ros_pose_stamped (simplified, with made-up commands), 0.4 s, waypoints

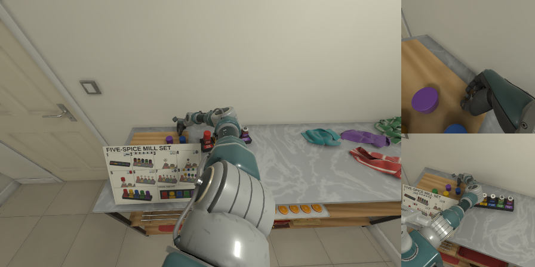R 464 -676 29, 22 25 -94, 69 -73 -3, 12, tips 16 28 124, 15 66 125, 6 43 74, -10 40 66, -21 39 60. Base. Head -70 45. Camera 80 -84 708, 24 -66 -71, -94 -34 0
pose: {position: {x: 0.4641, y: -0.6763, z: 0.0293}, orientation: {x: -0.916, y: -0.361, z: -0.153, w: 0.078}}
gripper: {position: 0.0118}
thumb: {thumb_x: 0.0156, thumb_y: 0.0277, thumb_z: 0.1244}
index: {index_x: 0.0153, index_y: 0.0658, index_z: 0.1251}
middle: {middle_x: 0.0062, middle_y: 0.0432, middle_z: 0.0737}
ring: {ring_x: -0.0099, ring_y: 0.0403, ring_z: 0.0658}
little: {little_x: -0.0213, little_y: 0.0388, little_z: 0.0597}
base: {forward: 0.0000, left: 0.0000, turn_left: 0.000}
head: {pan: -1.222, tilt: 0.780}

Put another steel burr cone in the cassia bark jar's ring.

pose: {position: {x: 0.4683, y: -0.6729, z: 0.0367}, orientation: {x: -0.935, y: -0.349, z: 0.068, w: -0.006}}
gripper: {position: 0.0120}
thumb: {thumb_x: 0.0158, thumb_y: 0.0271, thumb_z: 0.1244}
index: {index_x: 0.0152, index_y: 0.0656, index_z: 0.1250}
middle: {middle_x: 0.0061, middle_y: 0.0433, middle_z: 0.0740}
ring: {ring_x: -0.0099, ring_y: 0.0405, ring_z: 0.0657}
little: {little_x: -0.0211, little_y: 0.0387, little_z: 0.0598}
base: {forward: 0.0001, left: 0.0001, turn_left: 0.000}
head: {pan: -1.221, tilt: 0.780}
